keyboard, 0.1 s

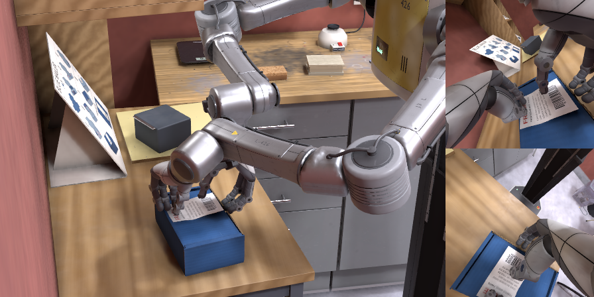R -23 825 1308, -54 82 -18, 78 57 26, 51, tips 13 18 134, 25 84 135, 6 85 135, -12 85 131. L -112 823 1270, -8 99 12, 51 14 -85, 4, tips 17 -40 134, 25 -61 135, 6 -61 135, -11 -61 131. Base. Camera 911, 0 47 88, 100 1 0

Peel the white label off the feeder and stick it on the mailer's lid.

R> a2 f3 s1 l1 z6 thumb -1 -3 0 index 0 4 0 middle 0 4 0 ring 0 3 0 L> z10
